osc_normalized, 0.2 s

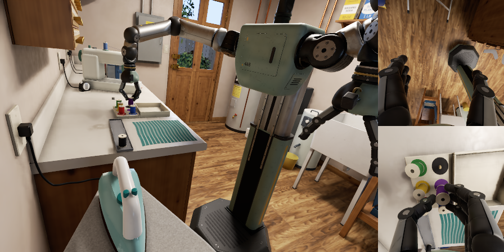R 537 -464 91, -2 1 -100, -99 12 3, 24, tips 0 -18 145, 23 15 145, 0 23 147, -23 15 145. L 349 437 221, 0 0 -100, 0 -100 0, 126, tips 0 76 145, 23 -74 147, 0 -74 147, -23 -74 147. Base. Camera 855 566 391, -54 -75 -38, -84 53 12

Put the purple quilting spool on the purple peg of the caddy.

[-0.002, -0.001, -0.081, 0.000, 0.000, 0.000, 0.85, 0.000, 0.000, 0.000, 0.000, 0.000, 0.000, 0.000, 0.000, 0.000, 0.000, 0.000, 0.000, 0.000, 0.000, 0.000, 0.000, 0.000, 0.000, -1.00, 0.000, 0.000, 0.000, 0.000, 0.000, 0.000, 0.000, 0.000, 0.000, 0.000, 0.000, 0.000, 0.000, 0.000, 0.000]
